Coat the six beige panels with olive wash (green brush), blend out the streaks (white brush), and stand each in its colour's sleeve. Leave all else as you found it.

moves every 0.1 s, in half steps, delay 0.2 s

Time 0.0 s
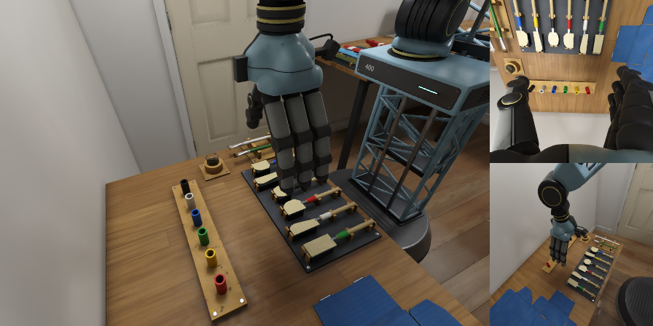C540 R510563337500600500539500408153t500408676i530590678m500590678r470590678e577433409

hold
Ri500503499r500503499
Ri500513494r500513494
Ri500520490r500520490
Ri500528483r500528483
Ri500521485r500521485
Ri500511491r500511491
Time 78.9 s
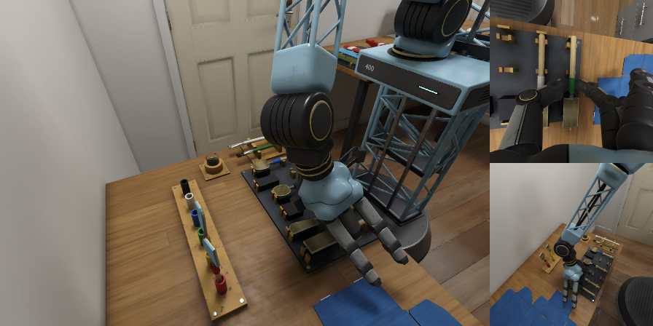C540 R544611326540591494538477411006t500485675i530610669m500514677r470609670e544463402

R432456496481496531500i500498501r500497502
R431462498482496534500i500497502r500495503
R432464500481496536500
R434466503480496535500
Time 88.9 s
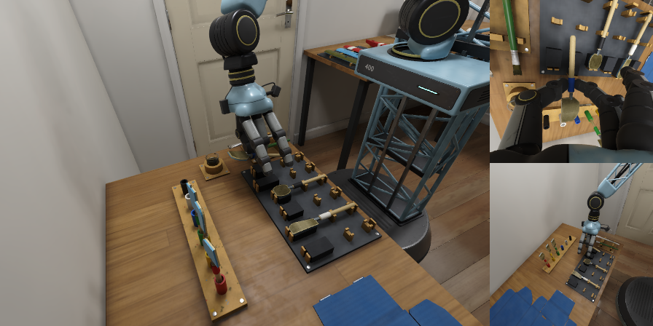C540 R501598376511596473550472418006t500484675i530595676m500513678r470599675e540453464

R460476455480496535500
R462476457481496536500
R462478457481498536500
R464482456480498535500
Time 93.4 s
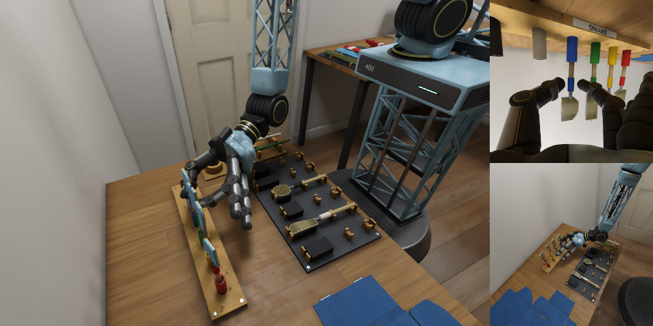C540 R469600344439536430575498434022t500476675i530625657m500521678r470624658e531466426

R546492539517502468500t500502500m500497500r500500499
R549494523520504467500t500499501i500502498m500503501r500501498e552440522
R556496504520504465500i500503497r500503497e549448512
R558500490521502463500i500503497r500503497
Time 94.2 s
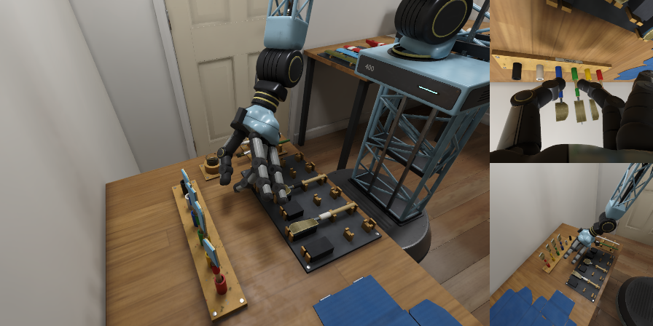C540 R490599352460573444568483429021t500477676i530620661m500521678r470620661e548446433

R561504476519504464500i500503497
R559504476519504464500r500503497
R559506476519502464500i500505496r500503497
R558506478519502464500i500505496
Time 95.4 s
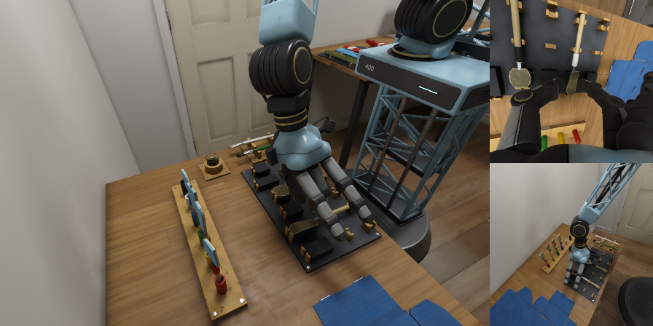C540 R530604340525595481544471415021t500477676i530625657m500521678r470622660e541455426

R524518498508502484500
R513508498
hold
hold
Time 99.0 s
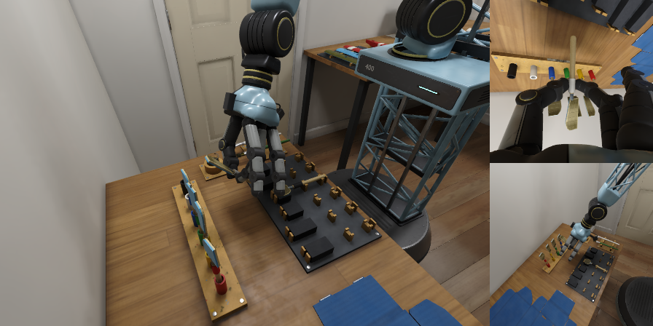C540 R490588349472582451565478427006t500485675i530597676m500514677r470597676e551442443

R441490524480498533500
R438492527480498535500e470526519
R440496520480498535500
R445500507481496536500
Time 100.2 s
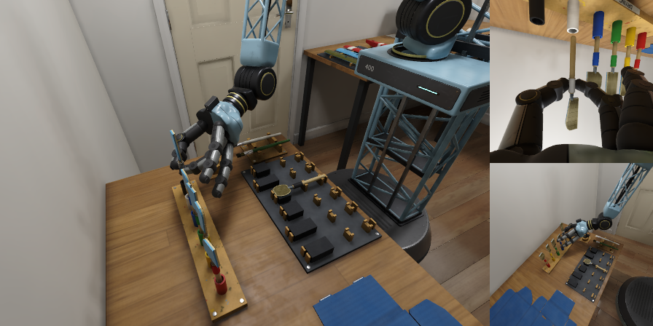C540 R462587355439536429575498434006t500485675i530597676m500514677r470597676e533460447

R500502500
R499506502
R501514503
R501522503
R501528503
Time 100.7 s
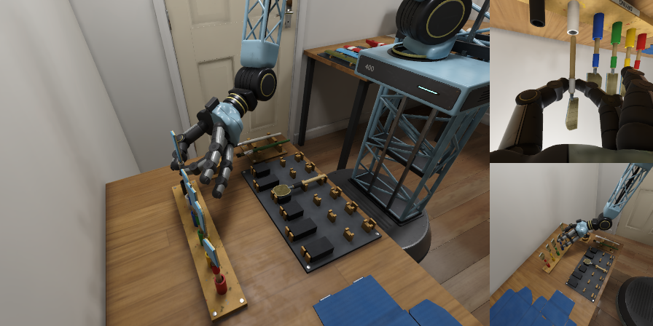C540 R462588355439536429575498434006t500485675i530597676m500514677r470597676e533460447

R500538500e477532500
R500544500t500516493m500473487e473538499
R500540500t500505498m500490496e477532499
R500528500t500499500m500500501
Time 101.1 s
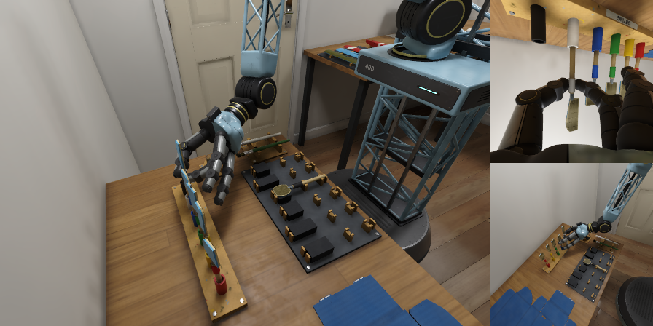C540 R462595355439536429575498434006t500485675i530597676m500514677r470597676e529465446

R502514501m500501500
hold
Rt500499500m500500499
R500502500t500497500m500502499
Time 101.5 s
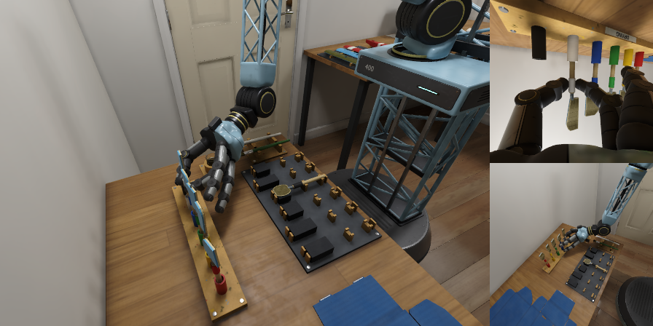C540 R462600355439536429575498434010t500483675i530597676m500516679r470597676e526470446

Rt500494500i500509495m500505499r500509495
Rt500493500i500516491m500505500r500516490
Rt500495500i500516490r500516490
Ri500514490r500516489
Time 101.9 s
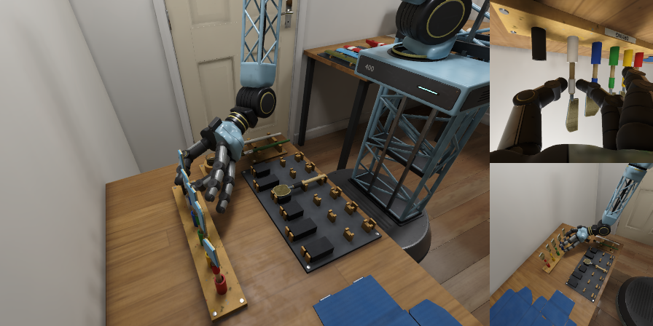C540 R462600355439536429575498434017t500480675i530601674m500519677r470601674e526470446

Ri500510492r500513491
Ri500510492r500510492
R501498503i500507494
R511498512
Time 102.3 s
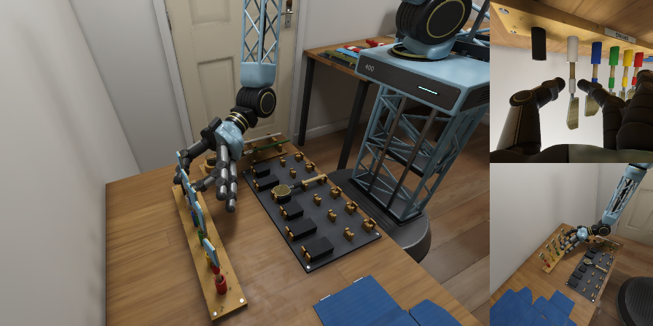C540 R462600355439536429575498434022t500476675i530619662m500522678r470622660e526470446

R521498524503500497500t500501500i500502498m500499500
R531496538508500488500t500502500i500501500m500497499
R537492546512502479500t500500501i500501499m500499500r500503497
R540490545516502472500t500502500i500499501m500497499r500502498
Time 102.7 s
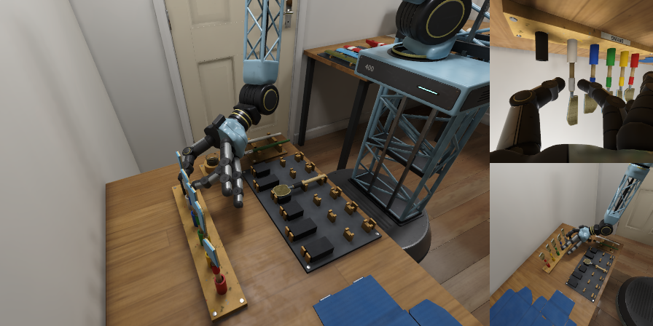C540 R465600358440538430575497434022t500476675i530624657m500521678r470622660e527469447

R540492537518502466500t500500501i500500499m500501501r500504496
R545494524520502465500i500503497e549442517
R551498513520502465500
R554500502520504465500
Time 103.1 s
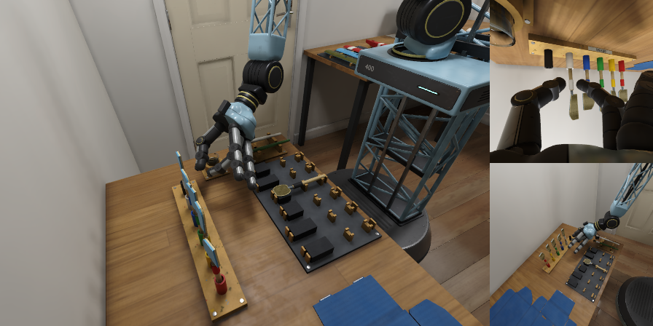C540 R474599367448557436572489432020t500477676i530621660m500520678r470621660e536456451

R555502493519504464500
R556502492519502464500i500504496
R556504492520502465500
R556504490520502465500i500503498
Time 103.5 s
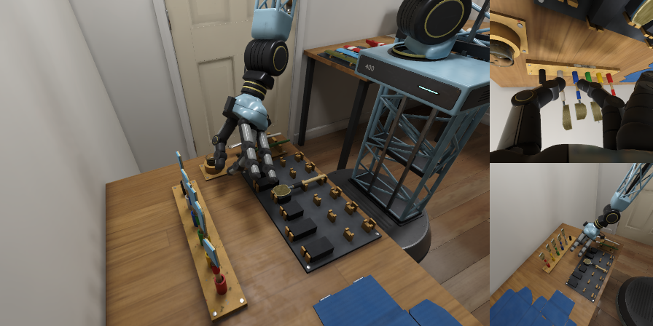C540 R486600368464576446567481428021t500477676i530622659m500521678r470621660e544448451

R558504486519502464500
R556504490519502464500
R554506491518502466500
R557506488519502464500
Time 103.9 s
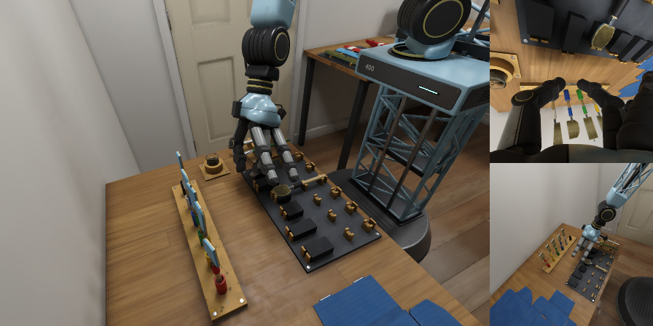C540 R498601367484589458560475424021t500477676i530624658m500521678r470621660e546446453

R554506489519504464500
R556508490519504464500e478522478
R556510490519502464500e476526473
R554514491519502464500e469534474
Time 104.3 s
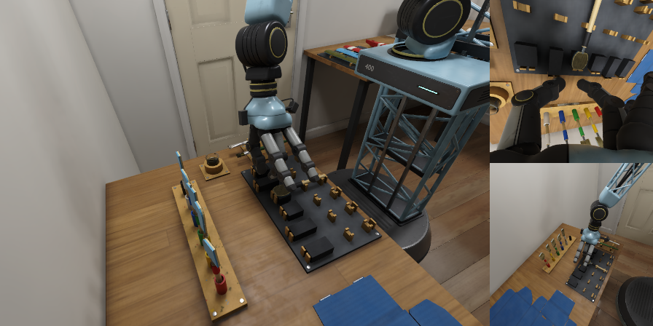C540 R511602365506595471551472419021t500477676i530625657m500521678r470621660e542449453

R550520496518502466500e463542477
R547524499517502468500e461546478
R544526502517502470500
R530522504512502477500
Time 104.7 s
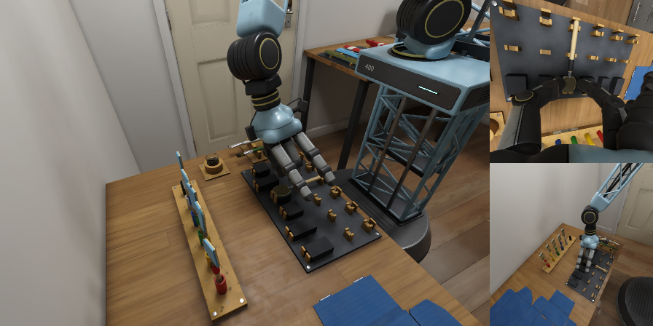C540 R522606364529594483543471414021t500477676i530625657m500521678r470621660e537455448

R518516502510502484500
hold
hold
hold
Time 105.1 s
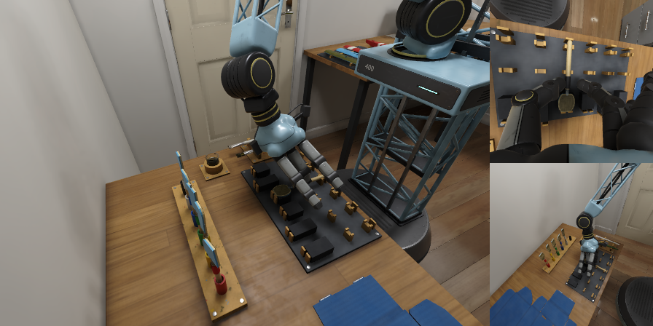C540 R529609365543590490537473411021t500477676i530625657m500521678r470621660e531463444

hold
R499510502
R499520504t500503500m500498500r500503497
R497526503t500507500m500495500
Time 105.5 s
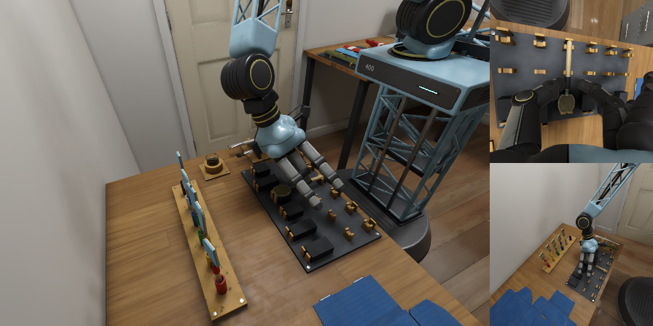C540 R529610365543590490537473411021t500477676i530625657m500521678r470621660e530464444

R498522499m500495500
R500512500t500507500m500494500r500504496
Rt500507500m500494500
Rt500505498i500499501m500493497r500504496
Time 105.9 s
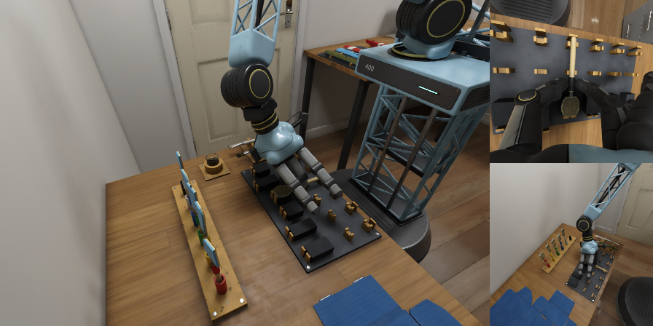C540 R528614365543590490537473411011t500483677i530625657m500517678r470620661e528467443

Rt500513493i500494505m500479490r500501499
Rt500520489i500493506m500467482r500497502
Rt500523488i500492506m500465480r500494504
Ri500492506m500465481r500494504
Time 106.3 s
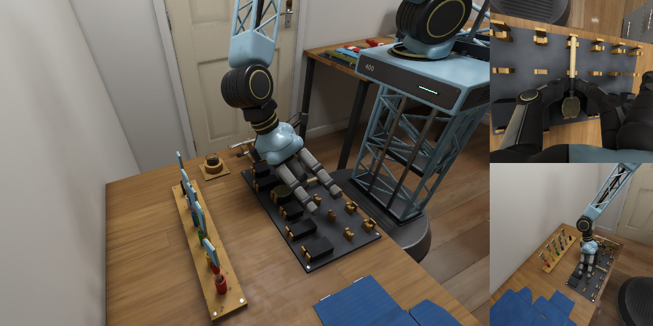C540 R528614365543590490537473411007t500485676i530621660m500515678r470619662e528467443

Ri500492506r500497502
R500498500i500492505r500499500
R500484500i500492505
R496468499497500501500i500492505
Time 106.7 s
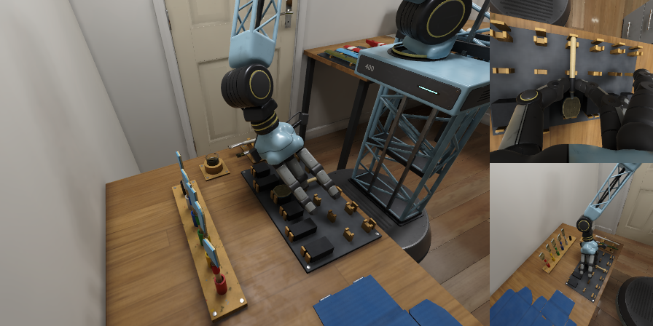C540 R528614365543590490537473411006t500486675i530612667m500515678r470606671e528467443

R477454499492498510500i500492505
R454450497489498520500i500492505r500505497
R440452496487498527500i500493504
R432458496483498532500
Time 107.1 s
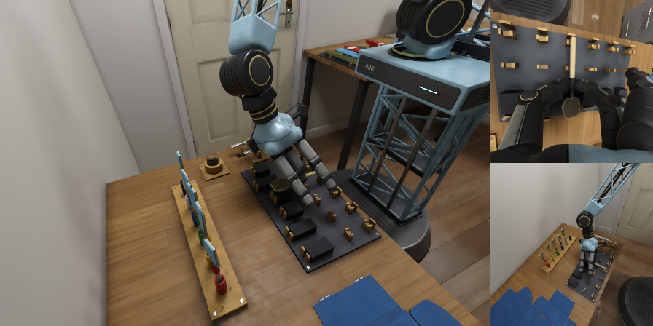C540 R525607365538591488540472413006t500486675i530602673m500515678r470602674e531463445

R431460498480496533500
R432464502480496533500
R434468503482498534500
R435470505482498534500
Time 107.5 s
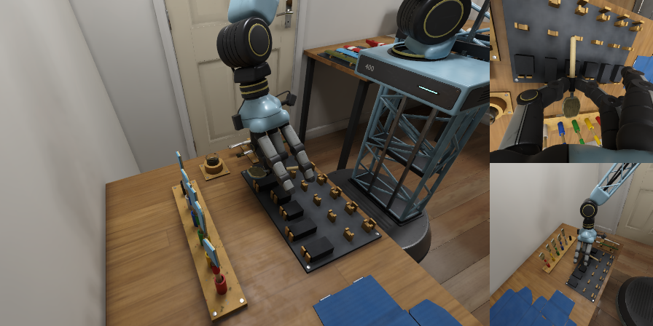C540 R510599364518596477548471417006t500486675i530597676m500515678r470607671e539453451

R437474506480496535500
R436474508480496535500
R440478509480498533500
R442478510482498534500
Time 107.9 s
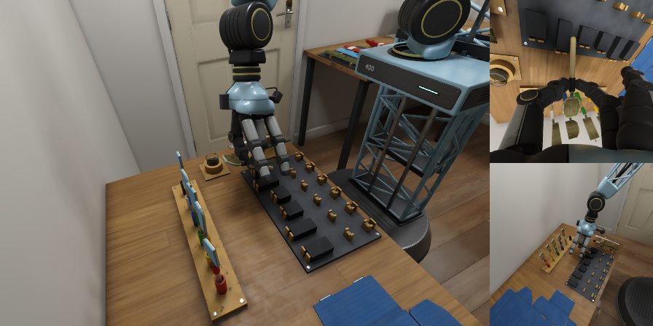C540 R496593365495593464557473422006t500486675i530597676m500515678r470607671e544448457

R441480512481498536500
R442482510480498535500
R443486512480498533500
R442488514480498533500
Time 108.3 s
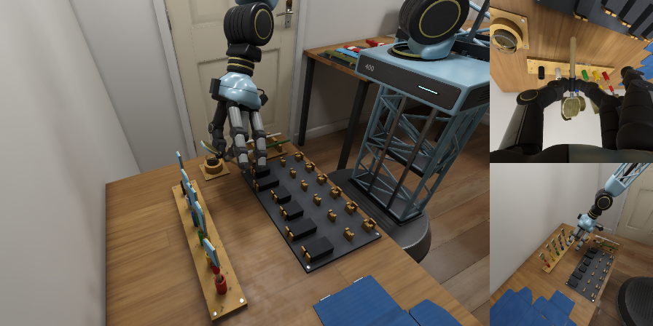C540 R482588367473583452564478427006t500486675i530597676m500515678r470607671e547445462

R445490513481496536500
R446494511481496536500
R447496505480498533500
R449502500480498533500
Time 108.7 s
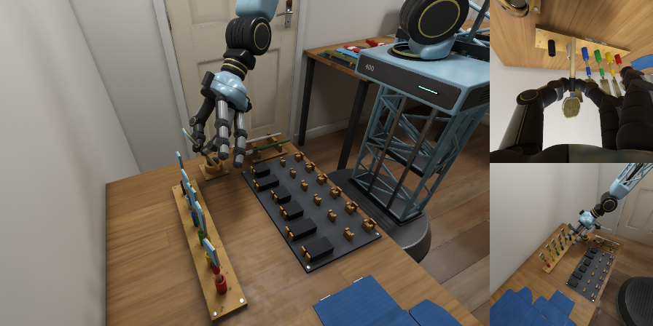C540 R470585369456567441571485431006t500486675i530597676m500515678r470607671e546447466

R454508493483498532500m500464480e453552503
R460514488484498528500
R475516492488498521500
R489518496493500515500
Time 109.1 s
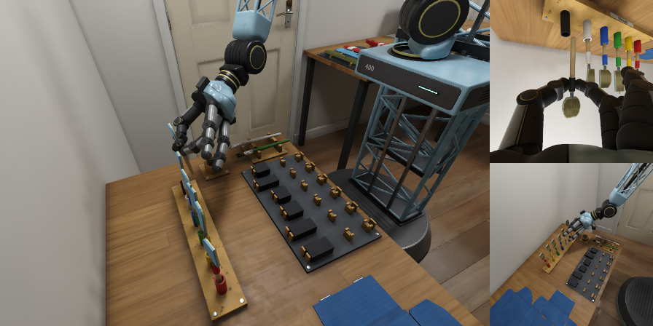C540 R459585368444547432575493434006t500486675i530597676m500515678r470607671e538455467

R498512499496500507500
hold
hold
hold
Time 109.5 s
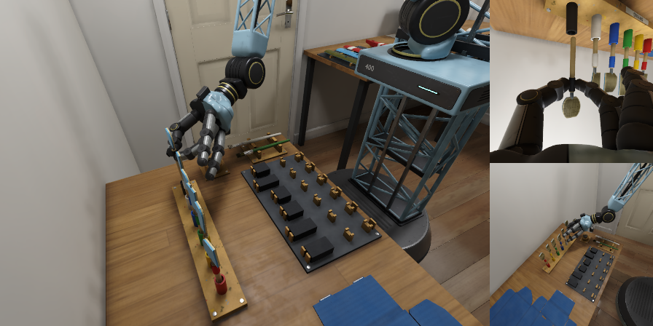C540 R456588367441539430576497435006t500486675i530597676m500515678r470607671e532463467

R498506499501500503500
R496512501
R498520499
R500528500
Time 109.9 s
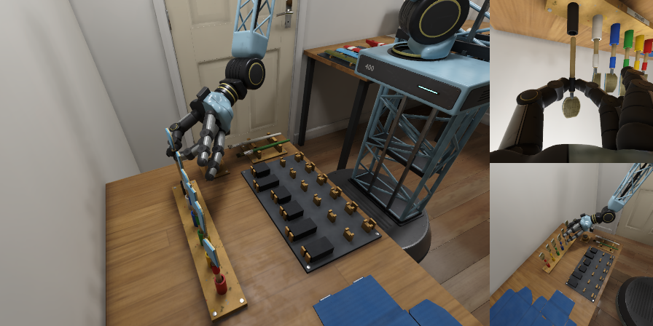C540 R456588368440539430576498435006t500486675i530597676m500515678r470607671e531463467

R500538500
R500544500t500516493m500472486
R500538500t500506498m500490496
R500524500t500499500m500500501
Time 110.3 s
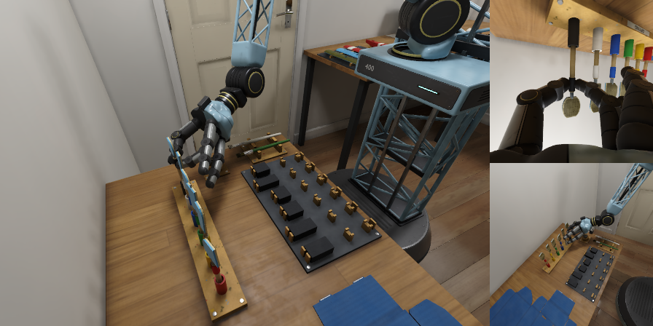C540 R456595368440539430576498435006t500486675i530597676m500515678r470607671e528468466

R501514498m500501500
Rt500499500
Rm500500499
R498498499t500497499m500502499
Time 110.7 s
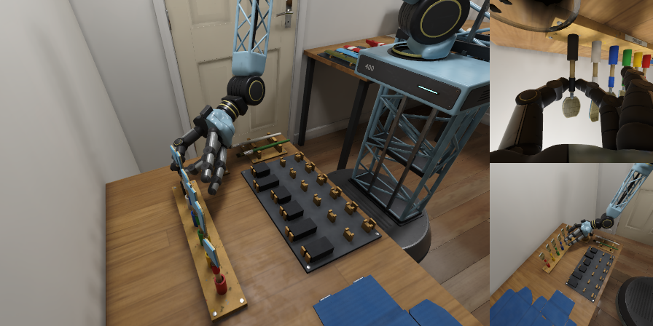C540 R456600368440538430576498435010t500484676i530597676m500517679r470607671e525472465

Rt500493500i500509495m500506500r500506496
Rt500491500i500516491m500507500r500507495
Rt500494500i500516490m500503500
Rt500498500i500514490r500511491
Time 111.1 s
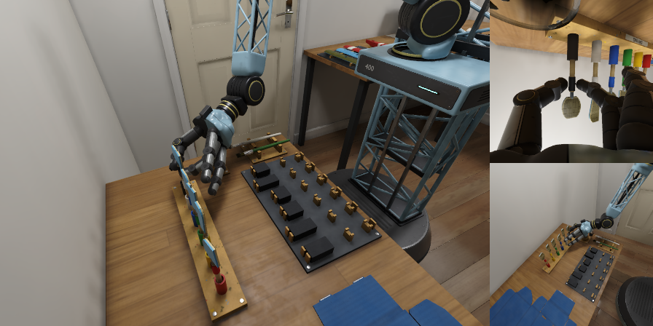C540 R456599367440539430576498435018t500480676i530601674m500521678r470610669e525472465

Ri500511492m500499500
Ri500510492m500499500r500509493
R501500503i500507494r500509492
R508500509r500505496
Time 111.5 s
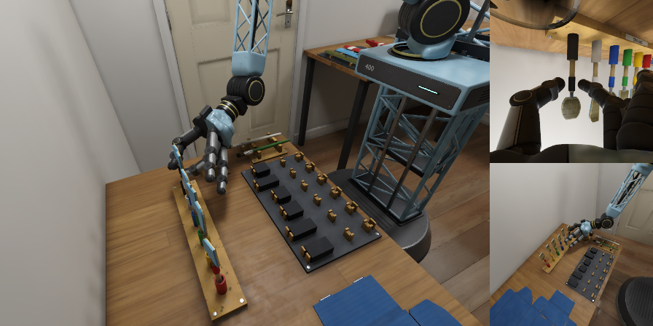C540 R456599367440539430576498435023t500476676i530619662m500522678r470617663e525472465

R518498521t500498500m500502500r500503497e507494517
R533492539t500494500m500506500e515484530
R547482554t500491500m500509500e525472538
R553468560t500490500m500509500r500501499e539456541
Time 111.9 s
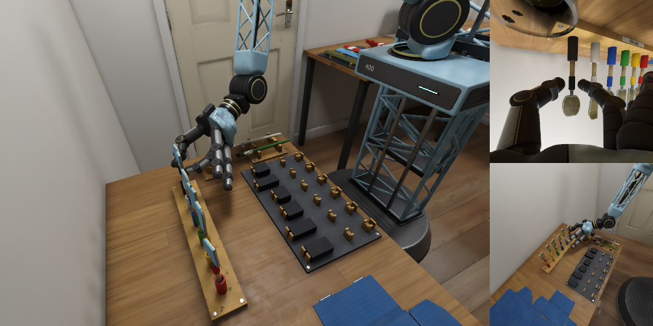C540 R459599371440539430575498434024t500475676i530624657m500523678r470624658e526472467

R553456560t500493500e550446540
R548448557500500500500e555442538
R542448550e554446533
R530462536
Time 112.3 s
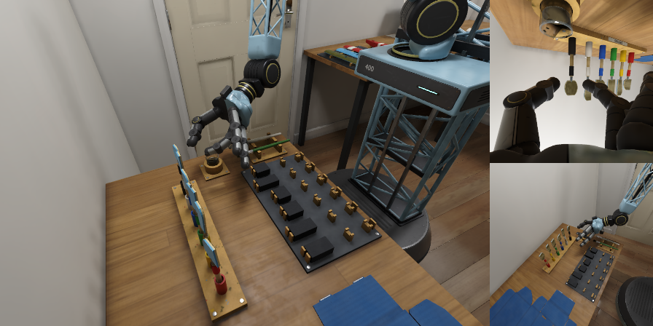C540 R470592383440539430575498434043t500466676i530624657m500532678r470625657e534463475

R520476522
R509488510
hold
hold
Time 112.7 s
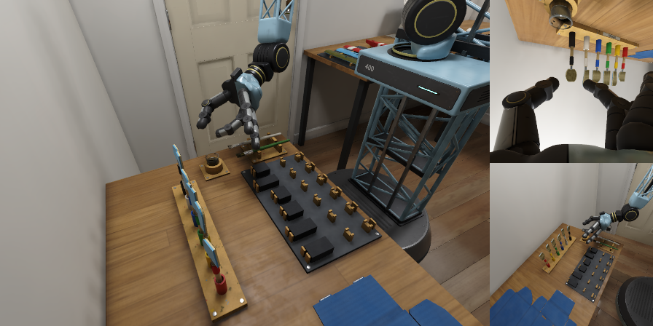C540 R476585390440539430575498434045t500465676i530624657m500533678r470625657e543454480

hold
hold
hold
hold
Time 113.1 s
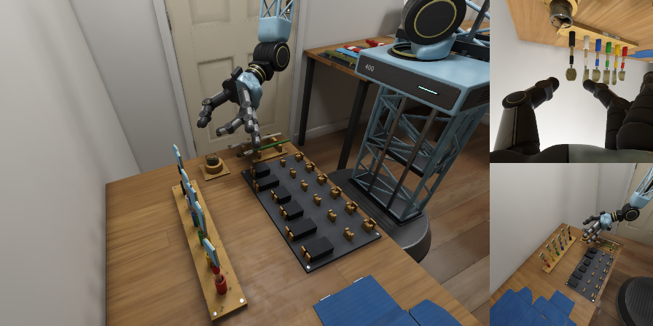C540 R476584390440539430575498434045t500465676i530624657m500533678r470625657e543453480

hold
hold
hold
hold
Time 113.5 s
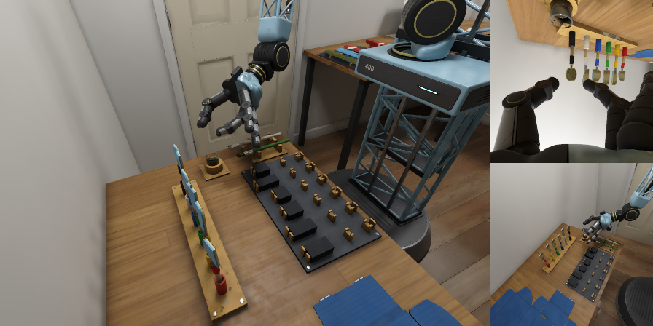C540 R476584390440539430575498434045t500465676i530624657m500533678r470625657e543453480

done
